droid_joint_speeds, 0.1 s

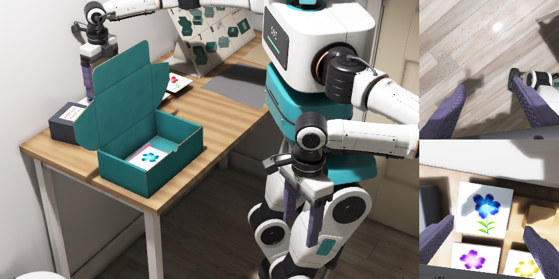R joints 80 44 -84 49 -95 84 -130, 582 -436 89, 0 0 -100, -71 -71 0, 115. L joints 90 118 -87 138 -88 92 -145, 209 439 174, 0 0 -100, 26 -97 0, 78. Torso joints 376. Base. Camera 615 1375 1106, -17 -80 -57, -98 21 0

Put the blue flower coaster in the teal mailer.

[-0.08, -0.30, 0.00, -0.58, 0.01, -0.12, -0.28, 0.12, 0.00, -0.01, 0.00, -0.01, 0.00, 0.00, 0.00, 0.39, 0.000, 0.000, 0.000, 0.00]
